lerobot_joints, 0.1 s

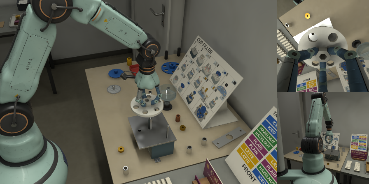R joints 15 19 107 2 48 -28, 444 -122 1027, 0 0 -100, 98 20 0, 27, tips 0 -21 145, 18 11 145, -19 11 146. Torso joints 308. Base. Camera -90 -744 1727, 49 61 -62, 78 -63 -2
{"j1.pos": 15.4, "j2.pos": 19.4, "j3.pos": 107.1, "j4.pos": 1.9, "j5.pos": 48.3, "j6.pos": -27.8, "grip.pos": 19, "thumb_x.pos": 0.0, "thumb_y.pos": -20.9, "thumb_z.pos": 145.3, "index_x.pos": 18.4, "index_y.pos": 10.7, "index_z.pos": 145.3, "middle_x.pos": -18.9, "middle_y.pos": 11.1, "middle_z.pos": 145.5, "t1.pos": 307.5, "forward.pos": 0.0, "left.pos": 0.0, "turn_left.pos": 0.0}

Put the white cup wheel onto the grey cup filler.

{"j1.pos": 17.7, "j2.pos": 20.5, "j3.pos": 107.4, "j4.pos": 2.2, "j5.pos": 46.9, "j6.pos": -27.4, "grip.pos": 8, "thumb_x.pos": 0.0, "thumb_y.pos": -2.7, "thumb_z.pos": 136.1, "index_x.pos": -4.4, "index_y.pos": -2.6, "index_z.pos": 131.5, "middle_x.pos": 4.5, "middle_y.pos": -3.3, "middle_z.pos": 131.1, "t1.pos": 307.5, "forward.pos": -0.2, "left.pos": 0.0, "turn_left.pos": 0.0}
